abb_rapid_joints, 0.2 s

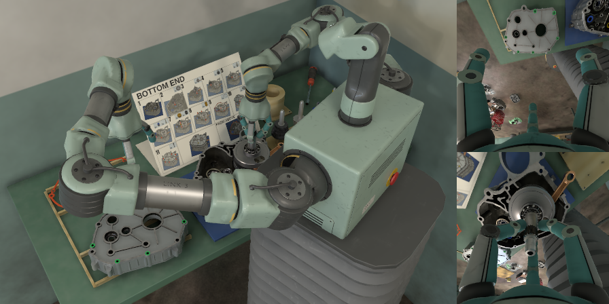R joints 86 40 -99 125 -129 99 60, 393 -152 222, 0 0 -100, -100 7 0, 22, tips 0 -21 146, 16 9 146, -15 9 146. L joints 110 50 -96 107 -115 117 -72, 465 260 402, 0 0 -100, 0 -100 0, 142, tips 0 82 147, 71 -41 147, -71 -41 147. Torso joints 466. Base. Camera -295 785 1295, 46 -54 -70, -76 -65 0
T_ROB_R: MoveAbsJ [86.5,39.6,-98.7,125.1,-129.2,99.0,59.9], vmax, fine, tool0;
T_ROB_R: g_MoveTo 22.1;
T_ROB_R: Set_thumb [0.0,-21.1,145.9];
T_ROB_R: Set_index [15.9,9.3,146.2];
T_ROB_R: Set_middle [-15.1,9.0,145.6];
T_ROB_L: MoveAbsJ [109.7,49.8,-95.8,107.0,-114.5,116.7,-71.8], vmax, fine, tool0;
T_ROB_L: g_MoveTo 142.1;
T_ROB_L: Set_thumb [0.0,82.0,146.6];
T_ROB_L: Set_index [71.1,-41.0,146.5];
T_ROB_L: Set_middle [-71.1,-41.0,146.5];
Set_torso [465.8];
Set_base [0.0,0.0,0.0];

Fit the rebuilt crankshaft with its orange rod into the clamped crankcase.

T_ROB_R: MoveAbsJ [87.8,39.7,-98.0,125.7,-127.8,100.1,59.6], vmax, fine, tool0;
T_ROB_R: g_MoveTo 21.2;
T_ROB_R: Set_thumb [0.0,-18.9,145.7];
T_ROB_R: Set_index [16.0,9.5,146.2];
T_ROB_R: Set_middle [-14.4,8.7,145.5];
Set_base [0.1,0.1,0.0];
